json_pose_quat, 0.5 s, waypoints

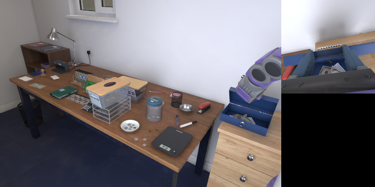R 734 274 277, 93 -7 -36, -7 -100 0, 70. Base. Camera -422 247 746, 74 51 -45, 57 -82 1
{"arm": {"position": [0.734, 0.274, 0.277], "rotation": [0.021, 0.825, -0.029, 0.564], "gripper": 0.070}, "base": [0.000, 0.000, 0.000]}

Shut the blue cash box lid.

{"arm": {"position": [0.678, 0.281, 0.205], "rotation": [0.021, 0.801, -0.030, 0.598], "gripper": 0.065}, "base": [0.000, 0.000, -0.001]}
